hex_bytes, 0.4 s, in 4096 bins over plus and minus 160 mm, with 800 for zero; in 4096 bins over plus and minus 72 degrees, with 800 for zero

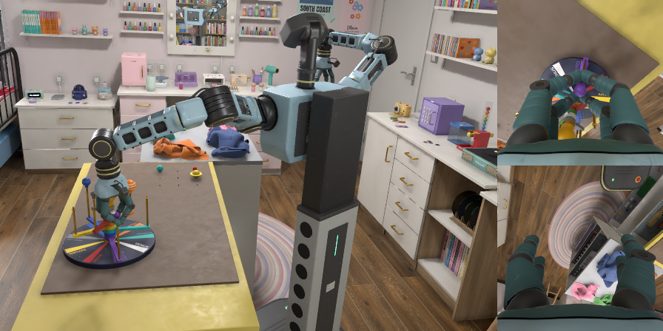R 349 393 2086, 0 100 0, -76 1 -65, 112, tips 19 -66 131, 19 66 131, -19 66 131, -19 -66 131. L -328 604 1119, 9 99 6, -77 11 -63, 0, tips 19 5 127, 19 -3 126, -19 -6 130, -19 3 130. Base. Camera 766, 2 36 93, 100 -5 0

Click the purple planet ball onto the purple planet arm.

8067E88068008008000008008008008008008008008008008008008008017E477D800800800FFF80194E9088006229C380060D9EF800A1BA08800800800
